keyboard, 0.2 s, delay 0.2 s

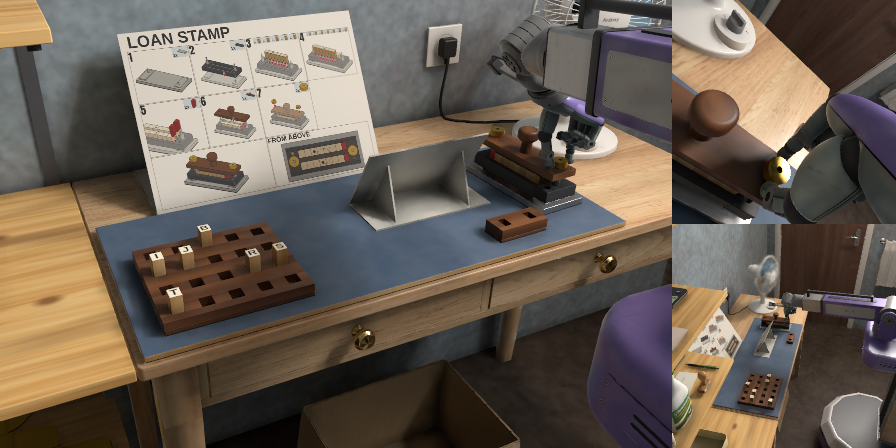R 371 471 1038, 1 100 -2, 89 0 45, 7, tips 16 27 122, 15 68 123, 7 32 70, -7 28 65, -17 31 57. Base. Camera 566, 1 50 87, 100 -1 0

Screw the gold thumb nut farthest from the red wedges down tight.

> r1 q22 z9 index 0 -1 0 middle 0 1 6 ring 0 1 3 little -1 1 3
